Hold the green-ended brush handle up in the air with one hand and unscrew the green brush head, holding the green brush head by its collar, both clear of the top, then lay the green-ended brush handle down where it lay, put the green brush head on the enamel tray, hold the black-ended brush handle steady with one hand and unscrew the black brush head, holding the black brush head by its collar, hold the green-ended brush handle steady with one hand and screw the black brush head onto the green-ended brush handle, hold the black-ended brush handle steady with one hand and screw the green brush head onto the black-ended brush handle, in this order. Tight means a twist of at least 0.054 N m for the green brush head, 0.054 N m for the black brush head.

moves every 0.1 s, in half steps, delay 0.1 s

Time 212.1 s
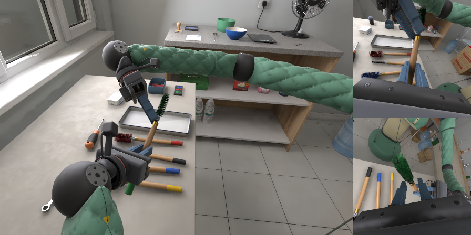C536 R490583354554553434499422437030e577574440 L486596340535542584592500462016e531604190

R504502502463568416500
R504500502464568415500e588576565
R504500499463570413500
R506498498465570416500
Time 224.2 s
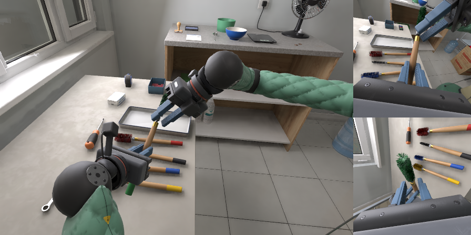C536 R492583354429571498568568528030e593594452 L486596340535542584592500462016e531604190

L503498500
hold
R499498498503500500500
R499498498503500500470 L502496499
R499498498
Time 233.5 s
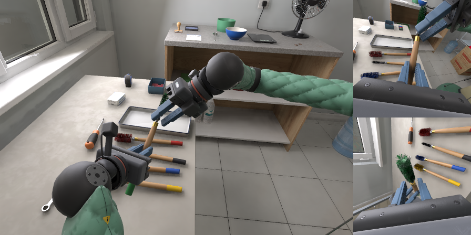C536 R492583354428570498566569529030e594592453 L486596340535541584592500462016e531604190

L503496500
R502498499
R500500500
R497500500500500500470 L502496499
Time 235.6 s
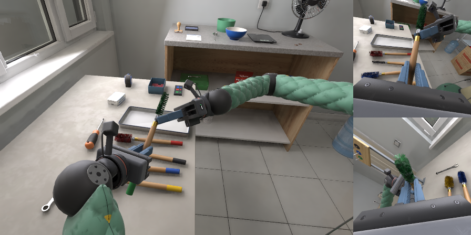C536 R492583355416498446456561566011e627606470 L486596340534542584593500463016e531604190

R502498499528448569500
R502498499529446570500
R503498498529446570500
R502498499531446572500
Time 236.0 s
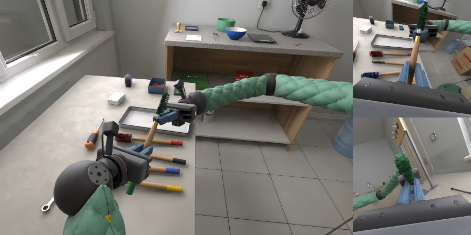C536 R492584355449477417414517548011e625605469 L486596341534542584593500463016e531604190

R502496499531442576500
R500496497534440579500 L502496496
R499496496535438581500
R502494496537436584500e373448422
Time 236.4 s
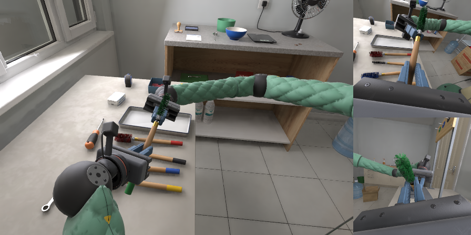C536 R492584355499482402409460508011e608603460 L486596340534541584593500462016e531604190

R501494494539434586500
R502492496540432588500
R502492496539432590500
R502492496538434589500
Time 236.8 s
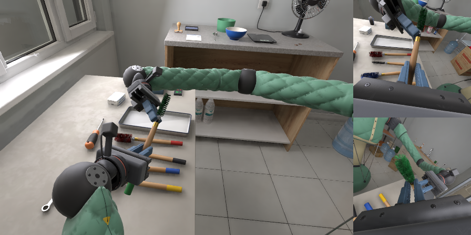C536 R491584355544522413456421458011e585590446 L486596340535541584593500462016e531605189

R502492496540432588500e446420450
R502494496540432588500e461424464
R503494498537434587500
R503494498537432587500
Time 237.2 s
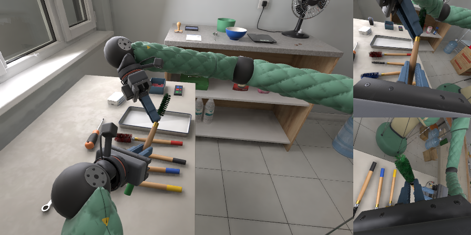C536 R491583355548572450532432434011e575574438 L486596340535541584592500461016e531605190

R503494498537432587500
R503494498537434587500
R504496499537432587500
R504496499537434584500e548486549
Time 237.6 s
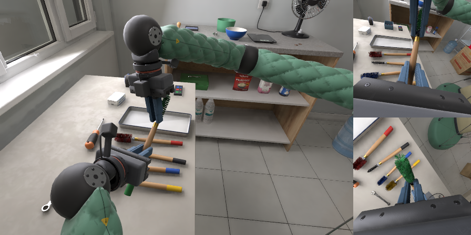C536 R492583354506599488588489454011e579564442 L486596340536541584592500461016e531604190

R504496499537432587500 L501498502498498501500
R504496499536434585500
R503496500536432585500
R504498499534436579500
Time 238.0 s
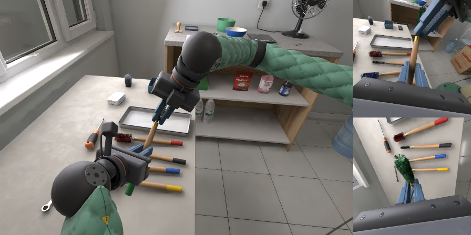C536 R492583355447585503585553504011e591563454 L486596340535542584592500461016e531604190

R504498499529448566500e571566549
R504498499520462547500
R503498498511480524500 L500496497502498499500
hold
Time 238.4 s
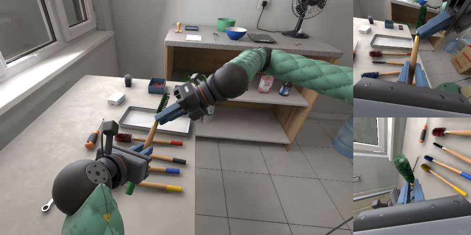C536 R492583355415552490543579543011e606573464 L486595340535542584592500462016e531603190

R502498496500498503500
hold
L502496499
R503498498499500498519
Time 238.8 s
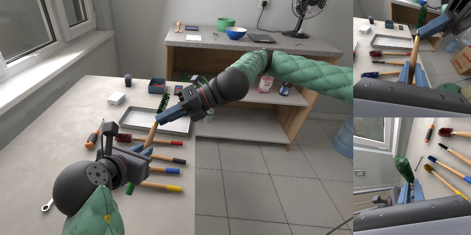C536 R492583355413548488538580546011e608574465 L486596340535542584593500462016e531603190

hold
hold
hold
R502496499
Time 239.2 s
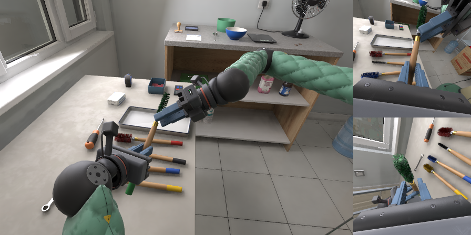C536 R492583355413549488539580546030e608574465 L486596340534542584593500462016e531603190

hold
R502496499499504496500
R499494498495514479500
R496492495490526460500
R498490494479546438500
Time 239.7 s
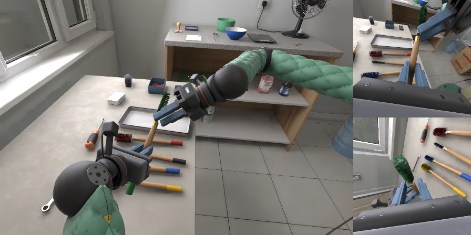C536 R492583355418557492549577541030e605573464 L486596340534542584593500462016e531603189

R500494493470562423500
R501494494466570413500e402468421
R500494497465570412500
R502496499465570412500e429470431 Le499504508
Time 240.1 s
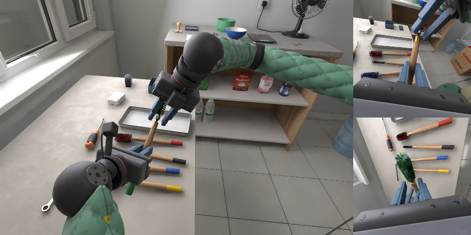C536 R491582354460591503591541496030e588565451 L486596340534542584593500462016e531603190

R501498502465570412500e442474438 Le499508508
R500494503466572413500
R501496502466572413500
R501498502465568416500
